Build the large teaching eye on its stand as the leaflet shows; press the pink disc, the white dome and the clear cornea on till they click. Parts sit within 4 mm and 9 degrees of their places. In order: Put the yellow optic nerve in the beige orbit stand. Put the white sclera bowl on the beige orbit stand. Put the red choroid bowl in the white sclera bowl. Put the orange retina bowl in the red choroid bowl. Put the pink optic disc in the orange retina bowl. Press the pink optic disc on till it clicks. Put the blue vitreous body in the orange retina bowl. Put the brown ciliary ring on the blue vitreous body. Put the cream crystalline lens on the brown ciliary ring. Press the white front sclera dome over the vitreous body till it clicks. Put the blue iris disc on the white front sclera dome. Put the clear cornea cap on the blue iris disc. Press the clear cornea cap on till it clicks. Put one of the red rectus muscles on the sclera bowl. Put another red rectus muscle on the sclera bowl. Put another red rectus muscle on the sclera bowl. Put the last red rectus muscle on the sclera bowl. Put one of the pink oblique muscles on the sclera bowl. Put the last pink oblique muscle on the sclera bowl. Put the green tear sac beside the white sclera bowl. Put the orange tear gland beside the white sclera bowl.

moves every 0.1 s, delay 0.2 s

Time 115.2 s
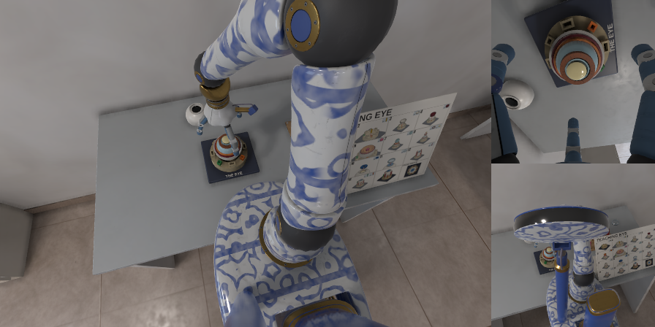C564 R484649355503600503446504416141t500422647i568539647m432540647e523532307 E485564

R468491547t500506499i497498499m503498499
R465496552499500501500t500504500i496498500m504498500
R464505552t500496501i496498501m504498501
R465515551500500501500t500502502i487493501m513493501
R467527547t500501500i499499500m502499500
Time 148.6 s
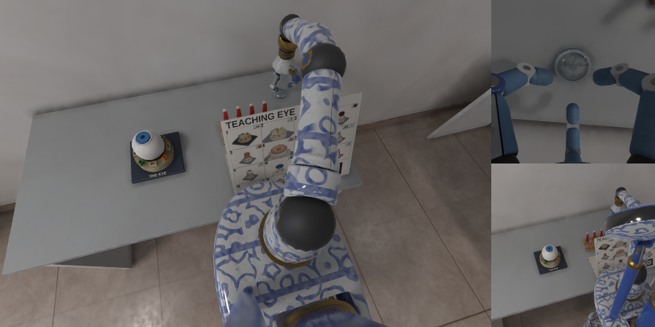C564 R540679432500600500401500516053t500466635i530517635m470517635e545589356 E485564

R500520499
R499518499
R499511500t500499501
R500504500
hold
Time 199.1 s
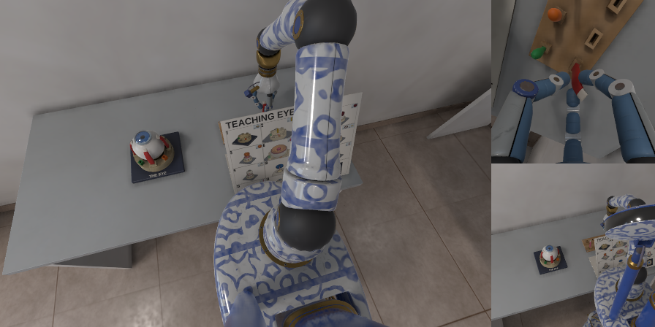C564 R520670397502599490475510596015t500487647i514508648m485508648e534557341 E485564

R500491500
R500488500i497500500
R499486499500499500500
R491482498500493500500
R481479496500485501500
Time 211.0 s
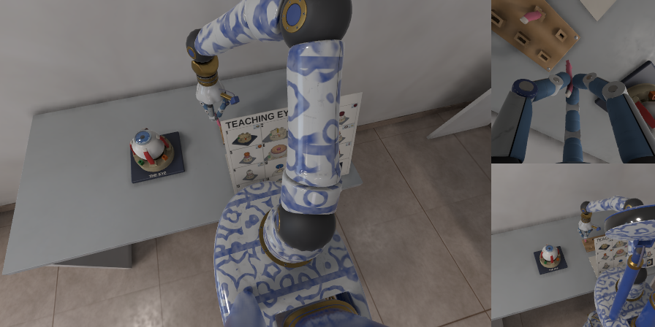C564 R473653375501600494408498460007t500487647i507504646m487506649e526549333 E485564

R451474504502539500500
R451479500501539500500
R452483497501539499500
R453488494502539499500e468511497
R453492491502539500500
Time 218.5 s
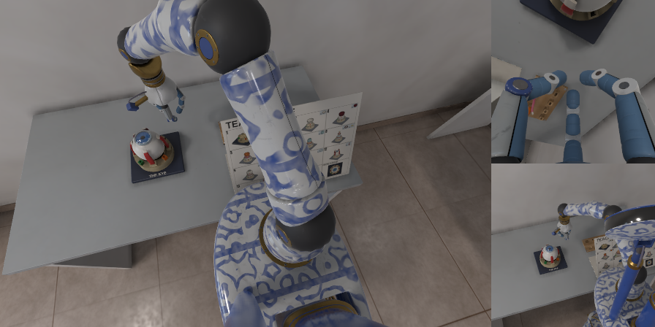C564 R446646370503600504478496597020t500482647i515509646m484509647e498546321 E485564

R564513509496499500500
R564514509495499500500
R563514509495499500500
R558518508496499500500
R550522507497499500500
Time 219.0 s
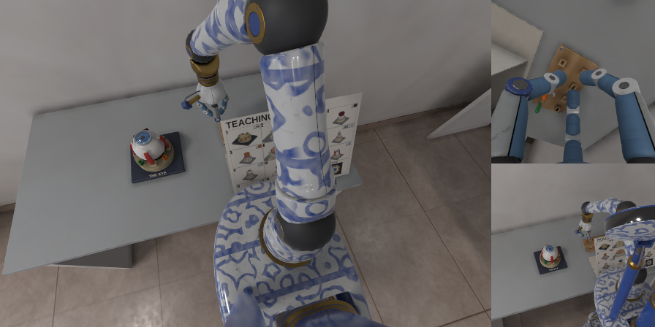C564 R480653374502600497476503597020t500482647i515509646m484509647e514542322 E485564

R533523505
R518520502499500499500
R507512500
R502504500500500500500
hold
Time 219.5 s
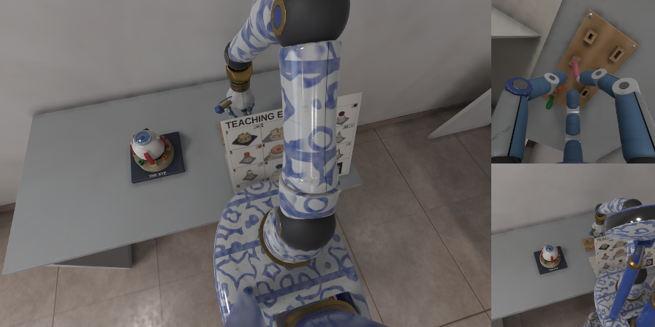C564 R499664377502600493475507597020t500482647i515509646m484509647e523544328 E485564

hold
R499507500t500498500i502501500m499501500
R500515500500501499500
R500518500
R500517500
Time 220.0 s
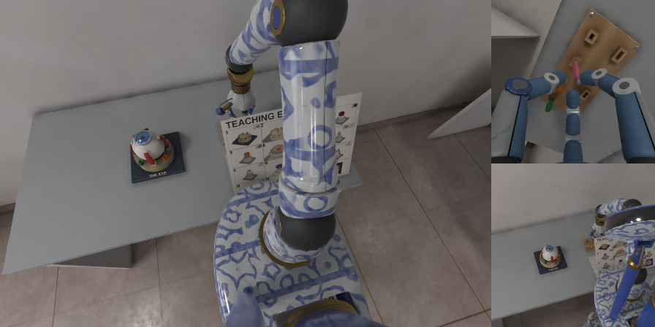C564 R499666377502600493475507597021t500481647i516509646m484509647e522545329 E485564

R500511499
R500504500
hold
hold
Rt500503500i498499500m502499500
hold
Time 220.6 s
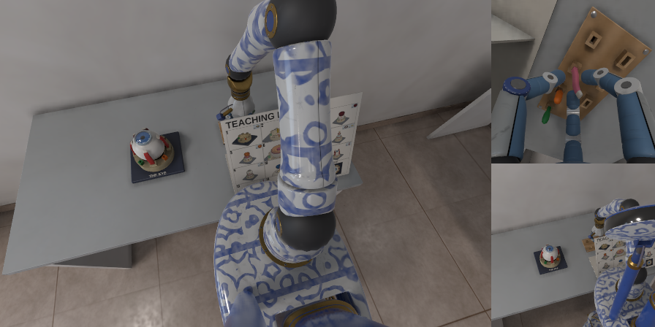C564 R499672377502600493476507597024t500480647i517510646m483510647e521548333 E485564

hold
Rt500503500i498499500m502499500
Ri498499500m502499500
Rt500503500i498499500m502499500
Rt500503500i498499500m502499500
Ri498499500m502499500
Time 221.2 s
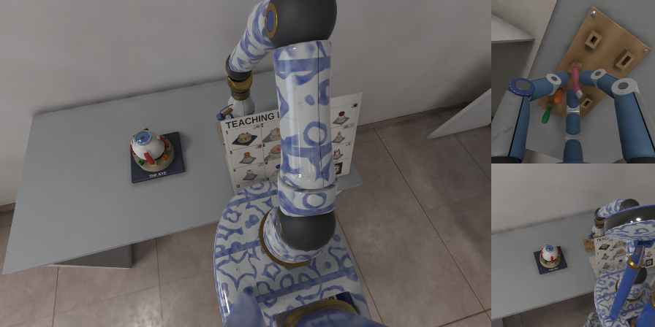C564 R499672377502600493476507597016t500485647i514509646m486508647e521548333 E485564

Rt500503500i498499500m502499500
Rt500503500i498499500m502499500
Ri498499500m502499500
Rt500503500i498499500m502499500
hold
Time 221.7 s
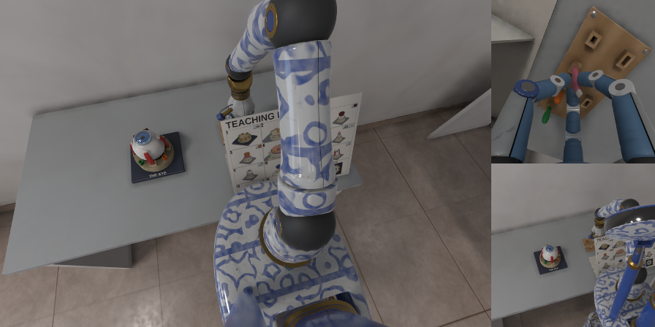C564 R499672377502600493476507597010t500489647i512507647m488507647e521548333 E485564

Ri498498500m502499500
R500499500
R500495500
R500491500i498500500m502500500
R500489500i497500500m503500500
R499486500500499501500i497501500
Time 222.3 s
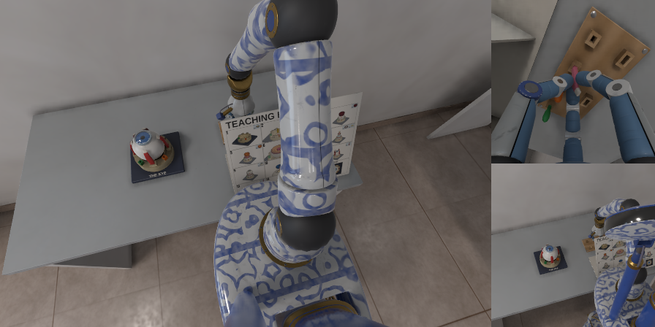C564 R499671377502600493476507597007t500492647i512506647m488506648e521548332 E485564

R494482500500493501500
R486478499500486501500
R475479498500476501500e500495494
R466484498500467502500
R462487498500463502500
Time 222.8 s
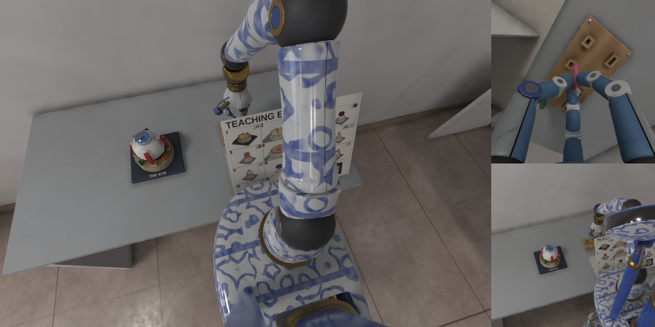C564 R495662377502600494462506592007t500492647i511507648m489507649e522544328 E485564

R461488498500461502500
R461489498500461502500
R461489498500461502500
R460489498501461502500
R460489497501461502500
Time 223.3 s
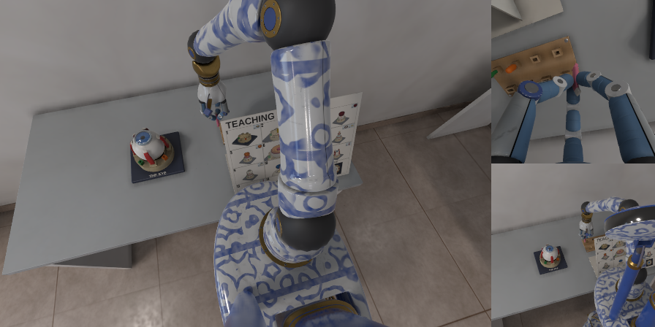C564 R475655375502600496412504548007t500492647i511507648m489507649e519545329 E485564

R460489497500461502500
R461489497500461501500
R461489498500461501500
R460489498501461501500
R460489498501462501500
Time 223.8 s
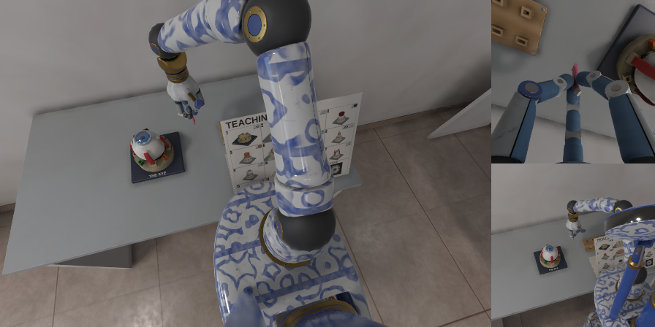C564 R454649374502600498402502479007t500492647i511507648m489507649e513550332 E485564

R461490497500462501500
R461492497500461500500
R462497496501463500500
R471512491501476500500
R481527485501490501500e488514505
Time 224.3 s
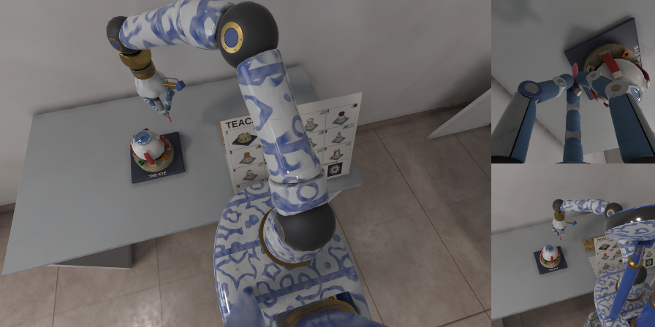C564 R434644373502600500439502421007t500492647i511507648m489507649e503558336 E485564

R489531484
R493525487
R497514492500500500500
R499506497
hold
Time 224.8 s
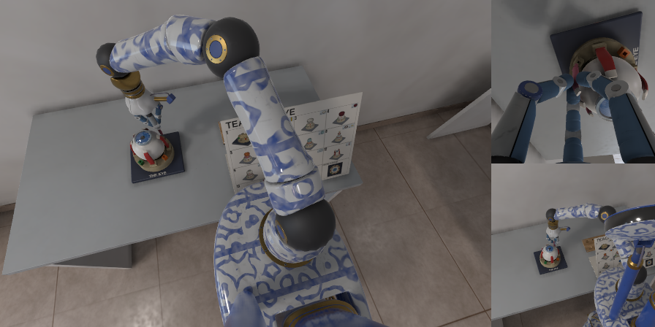C564 R425656367502600501451502413007t500492647i511507648m489507649e496565338 E485564

hold
hold
R501500499500502501500
R501501499500505501500
R501501498501506501500
R500501498501506501500
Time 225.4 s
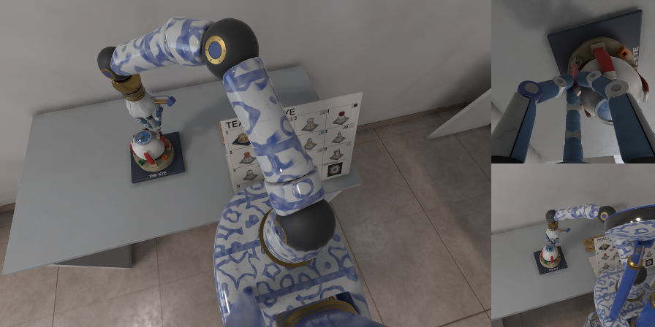C564 R425657366501600501450502414007t500492647i511507648m489507649e496565338 E485564

R500501499
R500502500
R500503500
R500503499
R500504499
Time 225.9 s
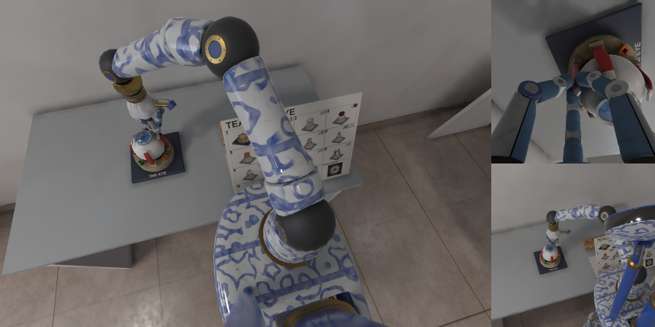C564 R425658366500600502444502417007t500492647i511507648m489507649e496564338 E485564

R500505500
R500506500
R500506500
R500504500
Ri496498499m505497498
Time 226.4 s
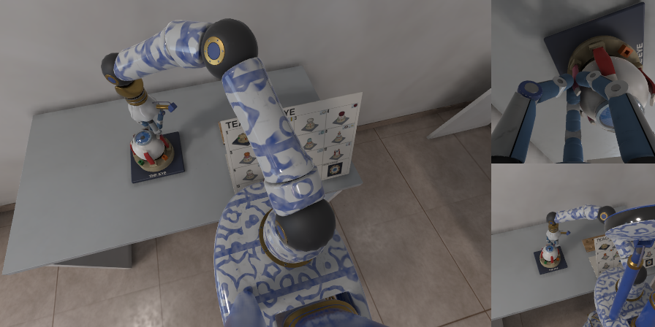C564 R425660366500600502444502417007t500492647i511506648m489507649e495565338 E485564

Ri496498498
hold
Rm505498498
Rt500501500m506499498
Ri497499499m504499498
